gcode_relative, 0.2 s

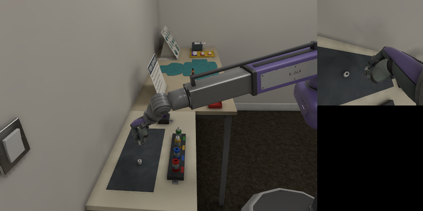R 768 269 82, 0 0 -100, 92 -40 0, 7, tips 15 37 122, 24 61 123, 6 58 122, -8 28 65, -17 31 57. Base. Camera 423 1030 671, 28 -84 -46, -96 -29 -6

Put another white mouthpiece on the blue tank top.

G91 G1 X-52.7 Y-1.2 Z6.6 A0.0 B-0.2 C1.0 S0.0
M100 (thumb) 0.0 3.1 -1.0
M100 (index) -0.2 -2.8 0.0
M100 (middle) 0.0 -2.1 0.0
M100 (ring) 0.1 0.9 -0.4
